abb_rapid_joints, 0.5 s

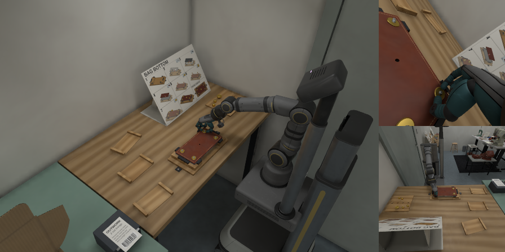R joints 3 -14 14 124 11 33 -12, 427 98 39, 0 0 -100, 96 26 0, 9, tips 14 23 91, 15 53 92, 6 37 55. Torso joints 342. Base. Camera -179 1008 1006, 46 -60 -65, -79 -62 1
MoveAbsJ [3.4,-13.9,13.7,124.3,10.9,32.9,-11.6], vmax, fine, tool0;
g_MoveTo 8.9;
Set_thumb [14.0,23.5,90.8];
Set_index [14.7,52.9,91.8];
Set_middle [5.7,37.0,54.6];
Set_torso [342.4];
Set_base [0.0,0.0,0.0];

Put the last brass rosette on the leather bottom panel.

MoveAbsJ [3.4,-14.0,13.6,124.3,11.0,32.9,-11.6], vmax, fine, tool0;
g_MoveTo 18.5;
Set_thumb [13.0,15.6,90.8];
Set_index [13.7,61.6,91.1];
Set_middle [5.7,37.0,57.6];
